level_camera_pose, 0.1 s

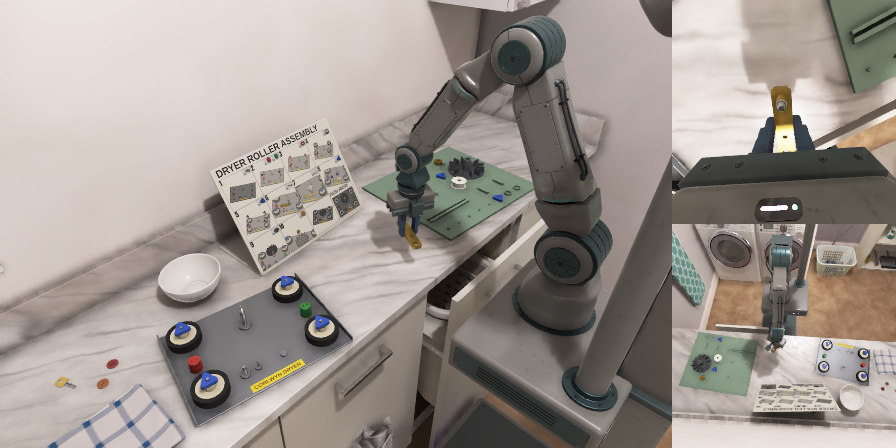R 163 734 978, 0 100 4, 96 -1 29, 25. Base. Camera 821, -2 59 81, 100 4 0
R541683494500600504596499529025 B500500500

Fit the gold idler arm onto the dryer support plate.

R531683484500600504599500514000
